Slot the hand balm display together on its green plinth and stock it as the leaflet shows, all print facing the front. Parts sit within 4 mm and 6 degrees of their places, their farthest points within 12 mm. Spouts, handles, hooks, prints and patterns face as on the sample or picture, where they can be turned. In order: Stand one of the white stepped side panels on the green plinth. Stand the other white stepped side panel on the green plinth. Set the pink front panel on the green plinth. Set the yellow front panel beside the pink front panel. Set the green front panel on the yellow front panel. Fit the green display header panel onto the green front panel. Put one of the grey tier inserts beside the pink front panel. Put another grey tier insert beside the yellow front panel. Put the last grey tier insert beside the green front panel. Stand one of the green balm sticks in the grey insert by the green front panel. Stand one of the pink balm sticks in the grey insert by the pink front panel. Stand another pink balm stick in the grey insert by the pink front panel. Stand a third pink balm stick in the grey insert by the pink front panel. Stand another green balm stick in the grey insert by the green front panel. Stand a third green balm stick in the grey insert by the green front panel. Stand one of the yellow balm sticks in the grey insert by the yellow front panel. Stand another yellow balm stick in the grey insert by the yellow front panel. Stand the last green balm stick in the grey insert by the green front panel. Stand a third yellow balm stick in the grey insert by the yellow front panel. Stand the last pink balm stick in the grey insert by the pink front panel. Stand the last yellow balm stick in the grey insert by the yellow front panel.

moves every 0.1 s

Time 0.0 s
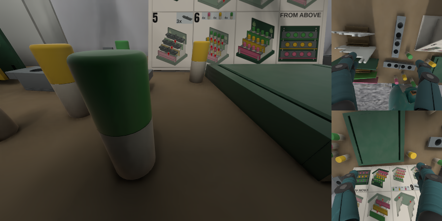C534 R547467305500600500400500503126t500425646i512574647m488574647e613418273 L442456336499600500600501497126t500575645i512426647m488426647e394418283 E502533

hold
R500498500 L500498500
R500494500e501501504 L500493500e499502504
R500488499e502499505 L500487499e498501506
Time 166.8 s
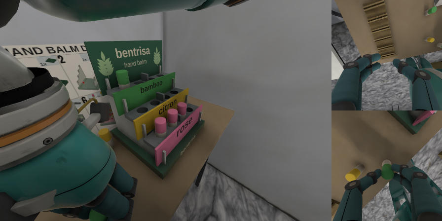C534 R478551264500600502600500500020t500481645i512518647m488519647e530479315 L394489213499600499585502552026t500522645i512479646m488479647e395442139 E470533

R500452501500514500500t500510496i500493497m500492497
R500442502500523499500t500509497e502464503
R500438504500532499500i500492497m500491497e503460502
R501439507500539499500t500510496e508461502
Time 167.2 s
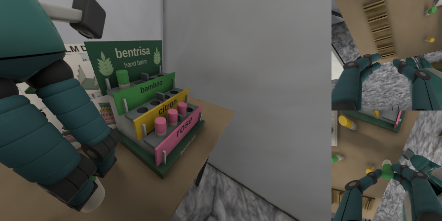C534 R478524266500600502592500460019t500481645i512517646m488519646e531464316 L394489213499600499585502552026t500522645i512479646m488479647e395441139 E470533

R506446516499543499500e518466503
R511456526499545499500e529471505
R516469535499546499500
R518480542499546499500
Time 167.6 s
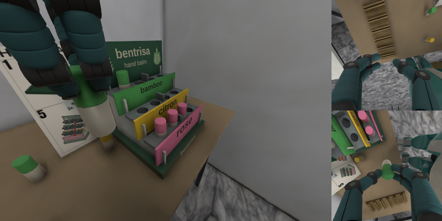C534 R484506278501600500545499411019t500482645i512517646m488519646e543451318 L394490213499600499585501552026t500522645i512479646m488479647e395442139 E470533

R516487548499546500500
R512490551500545500500
R507492556500545499500
R501494559499543499500
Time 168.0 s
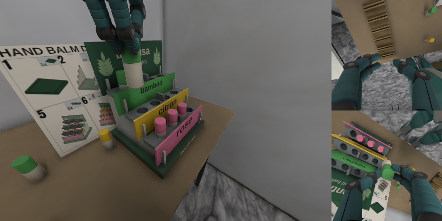C534 R488502301500600498477498403019t500482645i512517646m488519646e559448320 L394490213499600499585501552026t500522645i512479646m488479647e395442139 E470533

R498495562499538500500
R496496560500531500500
R492499552501522500500
R488504540501512500500
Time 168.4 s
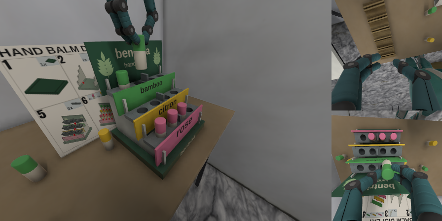C534 R486500325499600497439497421019t500482645i512517646m488519646e561449320 L394490213499600499585502552026t500522645i512479646m488479647e395442139 E470533

R487511525501505500500
R489515512
R494511504
R498503500
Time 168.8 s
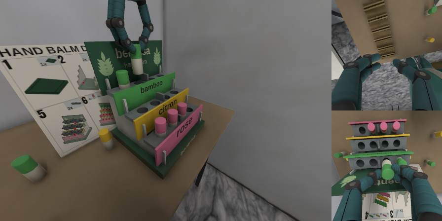C534 R482505331499600497437497422019t500482645i512517646m488519646e556452320 L394490213499600499585502552026t500522645i512479646m488479647e395442139 E470533

hold
hold
R499512501500499501500
R498523502
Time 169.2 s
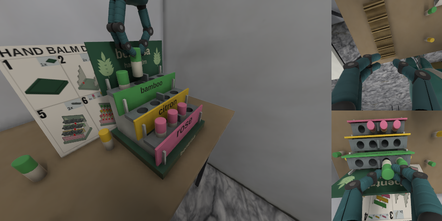C534 R482509331498600498438497422019t500482645i512517646m488519646e556453320 L394490213499600499585502552026t500522645i512479646m488479647e395442139 E470533

R499526502
R500521501
R500518499
R500514499
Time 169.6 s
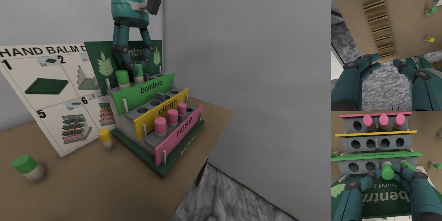C534 R481517331498600498438497422019t500482645i512517646m488519646e556458321 L394490213499600499585502552026t500522645i512479646m488479647e395442139 E470533

R500508499
Re501497500
hold
hold
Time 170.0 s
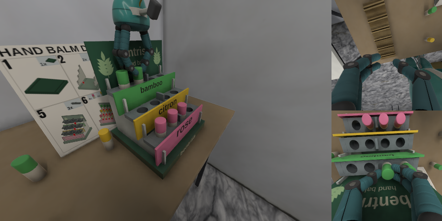C534 R481519331498600498438497421019t500482645i512517646m488519646e556458321 L394489213499600499585502552026t500522645i512479646m488479647e395442139 E470533

Rt500508498i500494498m500493498
R500499501t500503499i500498499m500498499
Rt500499500i500501500m500501500
R500498500t500498500i500502500m500502500
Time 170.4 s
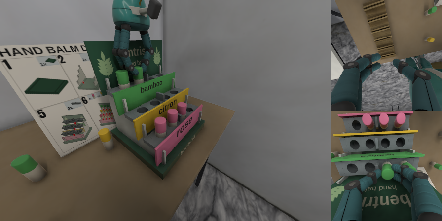C534 R482518331498600498438497422022t500480645i512519647m488520647e556458321 L394489213499600499585502552026t500522645i512479646m488479647e395442139 E470533

R500494500t500497500i500503500m500503500
R500490500t500496500i500504500m500504500
R500485500t500489500i500512500m500511500
R501481500t500490500
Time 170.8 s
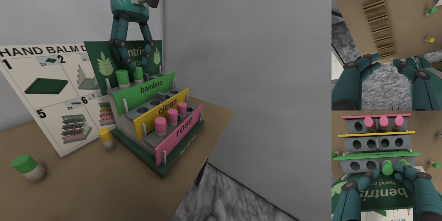C534 R482513331498600498438497421038t500472646i512527647m488527647e556456321 L394489213499600499585502552026t500522645i512479646m488479647e395442139 E470533

R504478503
R510478507500501500500t500497500
R522488514500505500500
R534500519500509500500t500499500
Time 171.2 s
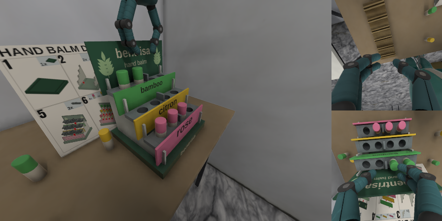C534 R487506334498600498436497424047t500468646i512532647m488532647e561452321 L394489213499600499585501552026t500522645i512479646m488479647e395442139 E470533

R544509524500517500500
R549513528501524499500
R550515532501531499500
R546515535500535499500
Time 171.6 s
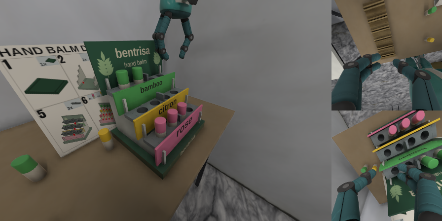C534 R510512348497600500410498457047t500467645i512532647m488532647e577454319 L394489213499600499585501552026t500522645i512479646m488479647e395442139 E470533

R539520540500537499500
R531526544500538499500
R524531547500536498500
R518533547500532499500
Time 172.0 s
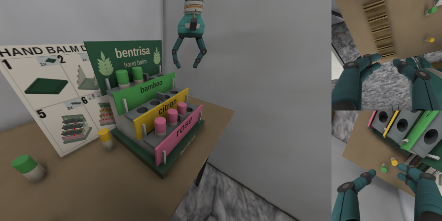C534 R523524368499600500401499511047t500467645i512532647m488532647e580459319 L394489213499600499585502552026t500522645i512479646m488479647e395442139 E470533

R513534542500526499500
R510535535501519499500
R504536521501512499500
R500535508501506500500
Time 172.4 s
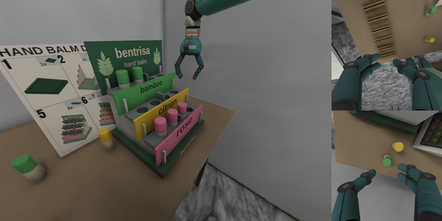C534 R526539381500600500407500537047t500467645i512532647m488532647e570468321 L394489213499600499585502552026t500522645i512479646m488479647e395441139 E470533

R498530502501502500500
R499522500
R499512499
R500504500
